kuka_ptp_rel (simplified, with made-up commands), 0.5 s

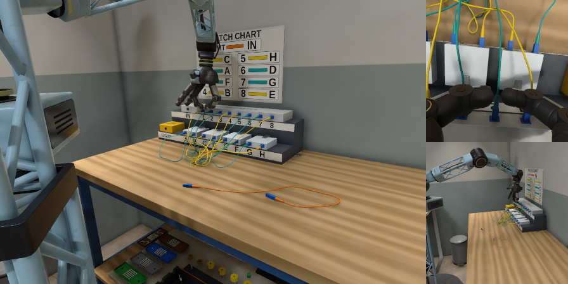R joints 54 66 43 61 -37 71 -59, 766 -466 168, -4 10 -99, 73 68 4, 8, tips 0 -17 158, 30 124 157, 0 15 160, -30 123 159. Torso joints 596. Base. Camera -366 -271 347, 94 -19 -28, -21 -98 -4

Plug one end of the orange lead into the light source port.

PTP_REL {A1 10.77, A2 -7.18, A3 3.83, A4 25.29, A5 -8.05, A6 -10.89, A7 -16.22}
GRIP(15.7)
SET_thumb({thumb_x 0.0, thumb_y 3.1, thumb_z 0.1})
SET_middle({middle_x 0.0, middle_y -1.9, middle_z 0.1})
SET_ring({ring_x 0.0, ring_y 0.2, ring_z -0.2})
SET_torso({t1 -1.4})
SET_base({forward 0.0, left 0.0, turn_left 0.04})
